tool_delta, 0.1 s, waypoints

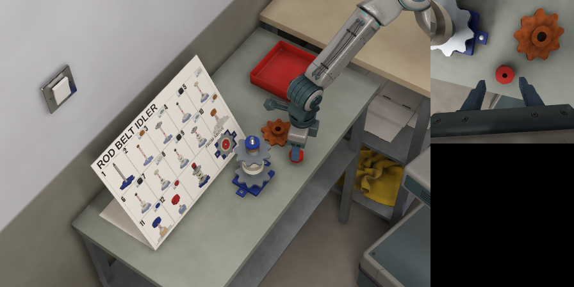R 126 1558 1141, -5 100 1, 28 0 96, 58. Camera 1621, -5 80 60, 100 6 0

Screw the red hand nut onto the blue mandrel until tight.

R502505502500495500500
